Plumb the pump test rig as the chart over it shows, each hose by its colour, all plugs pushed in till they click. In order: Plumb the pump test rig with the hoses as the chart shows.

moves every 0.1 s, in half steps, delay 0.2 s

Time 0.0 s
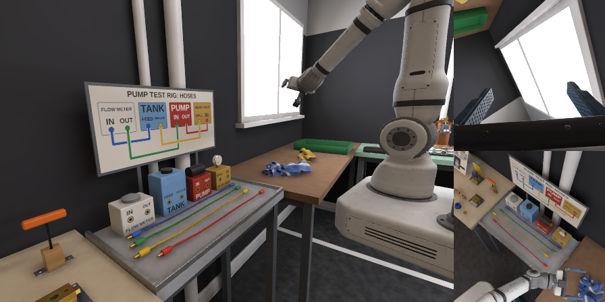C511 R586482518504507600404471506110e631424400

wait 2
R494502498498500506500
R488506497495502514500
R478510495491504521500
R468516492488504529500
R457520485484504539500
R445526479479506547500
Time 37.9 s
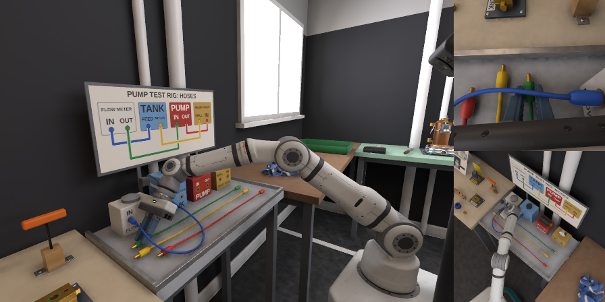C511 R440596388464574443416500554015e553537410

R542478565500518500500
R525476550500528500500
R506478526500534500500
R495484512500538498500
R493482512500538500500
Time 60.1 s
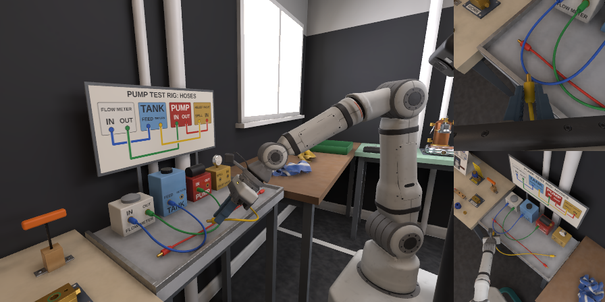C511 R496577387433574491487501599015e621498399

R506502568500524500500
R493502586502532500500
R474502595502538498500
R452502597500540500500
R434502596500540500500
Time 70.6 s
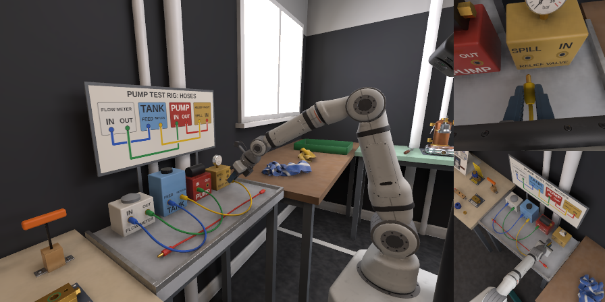C511 R506585486447575539559500581016e609502415

hold
hold
R492498506
R483496513
R479498517
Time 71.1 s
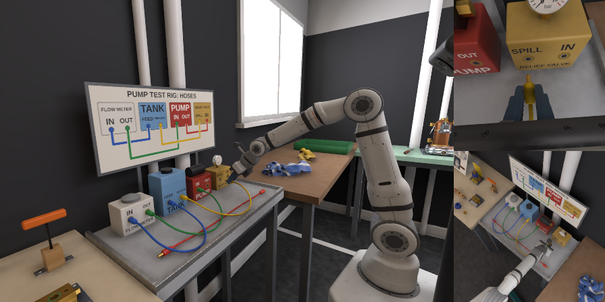C511 R505585486446575539558500581016e608502416

R479502515
R479504515
R479506515
R481502515
R481500513
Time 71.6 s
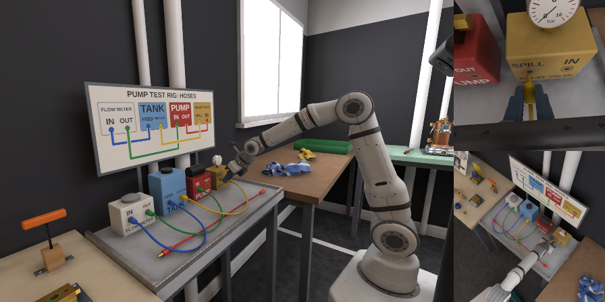C511 R500586490447575539558500581016e603504419

R477500515
R475500515
R479500511
hold
R496500500
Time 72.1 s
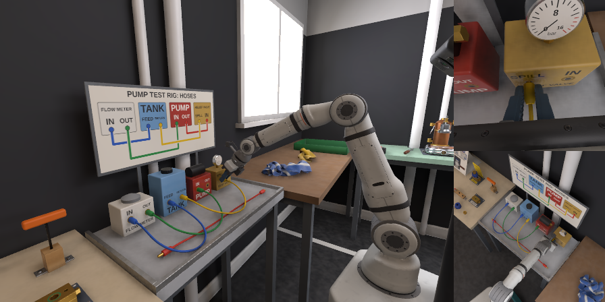C511 R497586492448576538559500581016e600506422

R502500494
R504500492
hold
hold
R494498500
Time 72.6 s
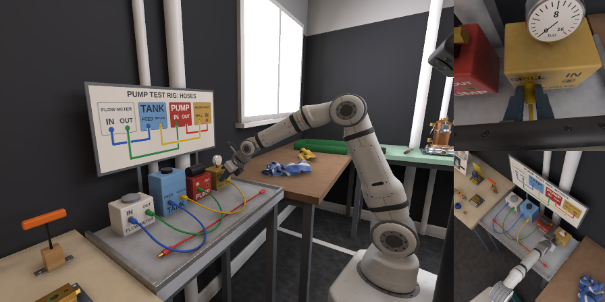C511 R497586493446574540559499581016e600505421

R488498505
R486498507
hold
R492500502
R496500498502498504514
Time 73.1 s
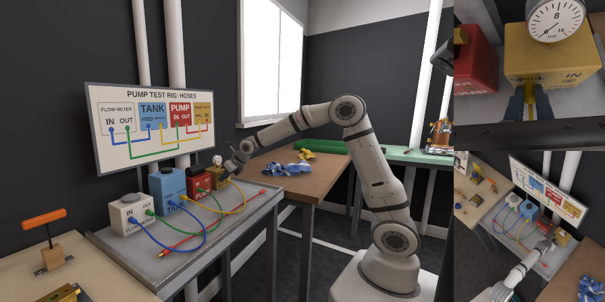C511 R496586493448576539559499581016e599506422

R498500498
hold
hold
R502494496
R517468487
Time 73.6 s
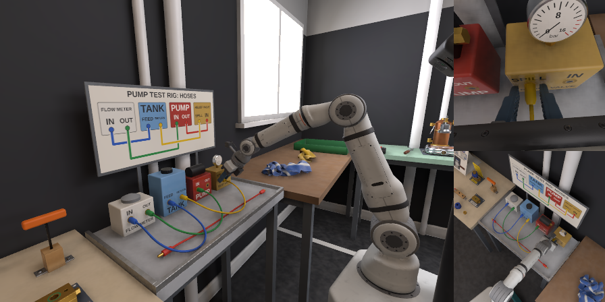C511 R496586493446575539558500581030e600506422

R534440476500504500500
R548434473500514500500
R549452477500526500500
R543478485500534500500
R535494490500540498500
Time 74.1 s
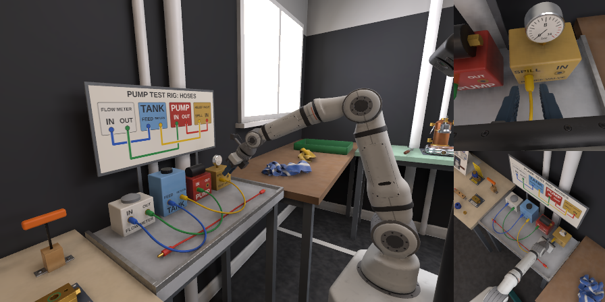C511 R503575488449575542563500578030e607502416

R530506494498542498500
R530506496498542500500
R532506494500542500500
R532506494500542500500
R533508492500542500500
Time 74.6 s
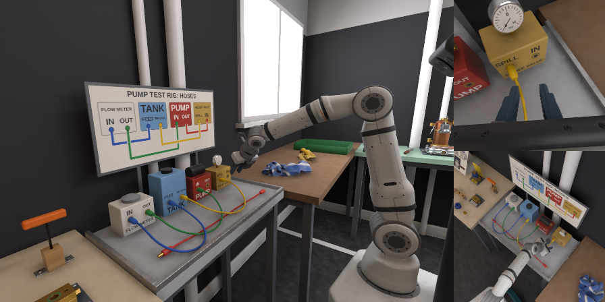C511 R512574486466575556586500551030e611501411

R532508494498542500500
R533508492498540498500
R533506492500540498500
R533504490500542500500
R531506490500542500497
